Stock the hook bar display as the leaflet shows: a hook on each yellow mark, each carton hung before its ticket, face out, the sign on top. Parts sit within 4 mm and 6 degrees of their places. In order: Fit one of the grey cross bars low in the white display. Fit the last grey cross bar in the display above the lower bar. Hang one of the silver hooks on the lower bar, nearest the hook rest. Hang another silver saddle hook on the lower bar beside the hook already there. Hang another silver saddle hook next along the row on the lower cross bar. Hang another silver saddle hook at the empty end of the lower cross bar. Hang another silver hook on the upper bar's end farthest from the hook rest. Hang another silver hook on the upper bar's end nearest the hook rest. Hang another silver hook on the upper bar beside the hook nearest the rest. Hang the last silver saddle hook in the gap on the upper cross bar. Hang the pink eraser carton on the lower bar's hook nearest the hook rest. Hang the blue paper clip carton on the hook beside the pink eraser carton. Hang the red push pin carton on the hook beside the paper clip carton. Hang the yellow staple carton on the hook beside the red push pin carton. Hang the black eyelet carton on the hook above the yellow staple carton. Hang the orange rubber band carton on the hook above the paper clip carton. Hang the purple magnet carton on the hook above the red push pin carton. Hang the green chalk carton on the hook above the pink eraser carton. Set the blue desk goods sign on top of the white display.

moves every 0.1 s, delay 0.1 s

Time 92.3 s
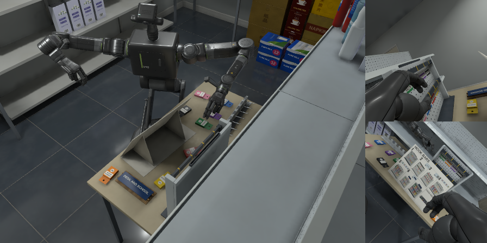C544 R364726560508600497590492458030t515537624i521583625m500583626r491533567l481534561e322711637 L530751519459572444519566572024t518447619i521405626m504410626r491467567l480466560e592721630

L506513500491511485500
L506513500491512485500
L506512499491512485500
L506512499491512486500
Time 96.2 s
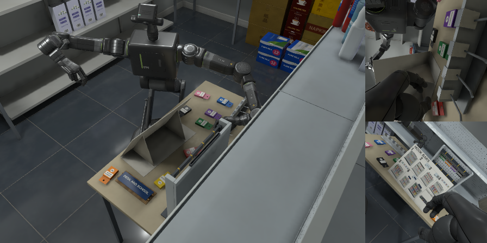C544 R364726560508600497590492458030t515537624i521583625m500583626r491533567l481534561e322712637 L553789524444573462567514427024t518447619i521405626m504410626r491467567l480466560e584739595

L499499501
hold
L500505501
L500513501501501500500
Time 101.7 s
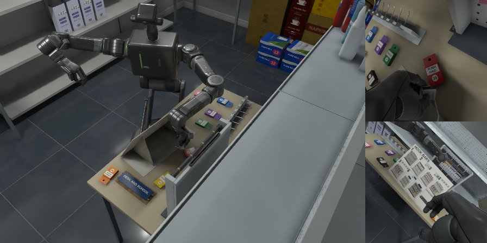C544 R363726560508600497590492458030t515537624i521583625m500583626r491533567l481534561e322711637 L495789501461591485428459444009t519441616i522415626m503418627r491467567l480466560e543732555

L503500492499520492500
L505500492500519492500
L506498491501519493500
L507497491501519492500
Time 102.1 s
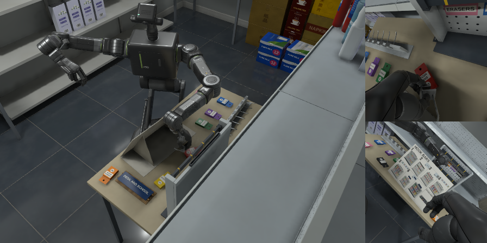C544 R363726560508600497590492458030t515537624i521583625m500583626r491533567l481534561e322711637 L496790498468595494411468467009t519441616i522415626m503418627r491467567l480466560e538730553

L507496492501520492500
L508495492502520492500
L509494492503519492500
L510492491503518491500
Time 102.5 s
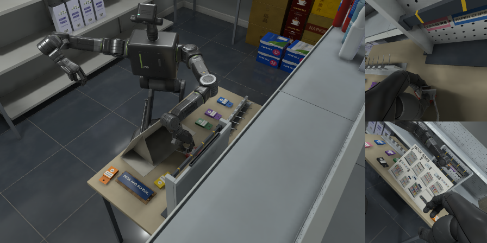C544 R363726560508600497590492458030t515537624i521583625m500583626r491533567l481534561e322711637 L499789494478597504403478492009t519441616i522415626m503418627r491467567l480466560e534728552

L511491492504518491500
L511490491504519491500
L512489492505518491500
L512487491505518490500
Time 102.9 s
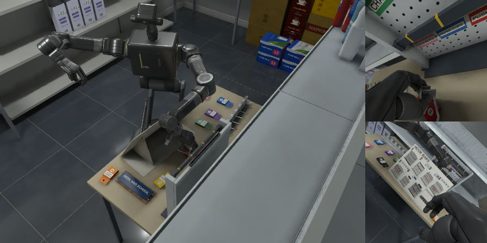C544 R363727560508600497590492458030t515537624i521583625m500583626r491533567l481534561e322711637 L503785491492599514402490516009t519441616i522415626m503418627r491467567l480466560e530726551

L513486492506518490500
L513486492506517490500
L514484491507517490500
L514484492508516489500
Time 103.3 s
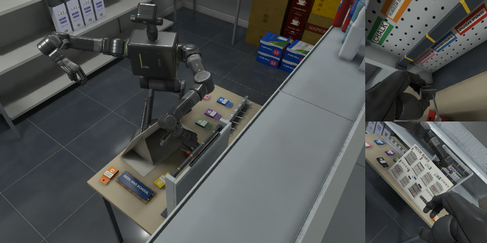C544 R363727560508600497590492458030t515537624i521583625m500583626r491533567l481534561e322711637 L509780488510597522408501538009t519441616i522415626m503418627r491467567l480466560e527722551

L516483492508516488500
L516482492508515488500
L516481491508514488500
L516479491509514488500
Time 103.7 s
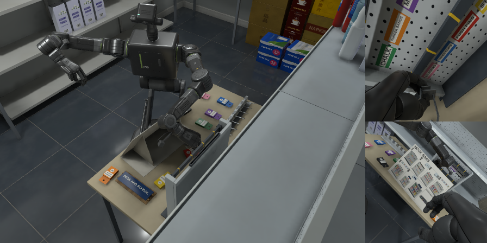C544 R363727560508600497590492458030t515537624i521583625m500583626r491533567l481534561e322711637 L516773484531591528419510558009t519441616i522415626m503418627r491467567l480466560e524719551

L517478492510513487500
L517478492510513487500
L516480493509511488500
L514483495507508490500
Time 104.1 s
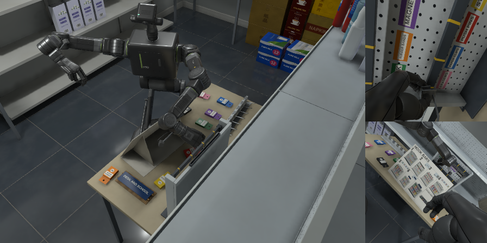C544 R363727560508600497590492458030t515537624i521583625m500583626r491533567l481534561e322711637 L522765481552579532433514573009t519441616i522415626m503418627r491467567l480466560e521716551

L509490497504505494500
hold
hold
hold
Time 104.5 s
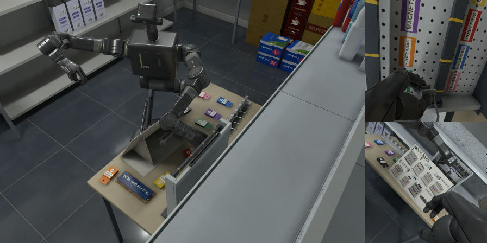C544 R363727560508600497590492458030t515537624i521583625m500583626r491533567l481534561e322711637 L526761479559574533439514578009t519441616i522415626m503418627r491467567l480466560e520715551

hold
hold
L502499502
L503499502
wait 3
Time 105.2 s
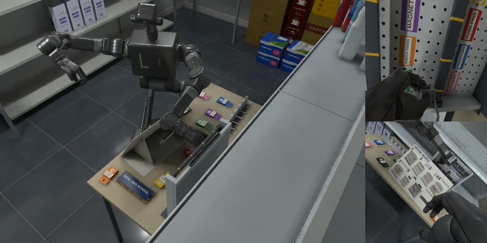C544 R363726560508600497590492458030t515537624i521583625m500583626r491533567l481534561e322711637 L526761479559574533439514578009t519441616i522415626m503418627r491467567l480466560e521715551

L502500501501500499500
L504501500502501499500
L505502500502502499500
L506502499502502500500
L507503500502502499500
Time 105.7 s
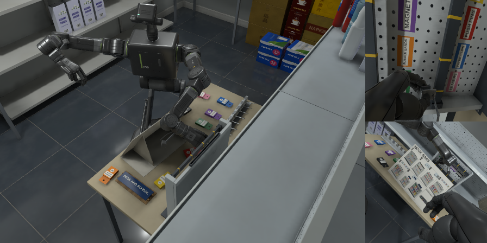C544 R363727560508600497590492458030t515537624i521583625m500583626r491533567l481534561e322711637 L527762479560572534440513579009t519441616i522415626m503418627r491467567l480466560e521715551

L507503500502502499500
L507502499502502499500
L506501499502502500500
L506502498
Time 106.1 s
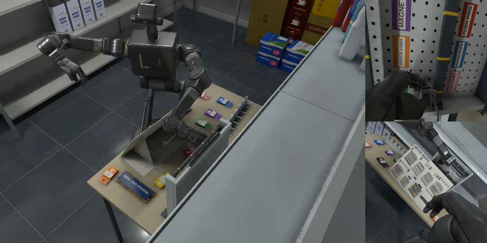C544 R363726560508600497590492458030t515537624i521583625m500583626r491533567l481534561e322711637 L529763478562570534442512581009t519441616i522415626m503418627r491467567l480466560e522716551

L505503498
L504504499
L503504500
L503505500500500500500
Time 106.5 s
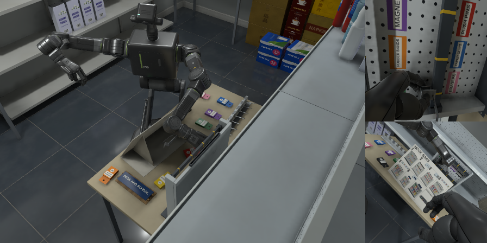C544 R363726560508600497590491458030t515537624i521583625m500583626r491533567l481534561e322711637 L530765478562570534443511581009t519441616i522415626m503418627r491467567l480466560e522717551

L502506500
L502506501
L502506501
L502506501
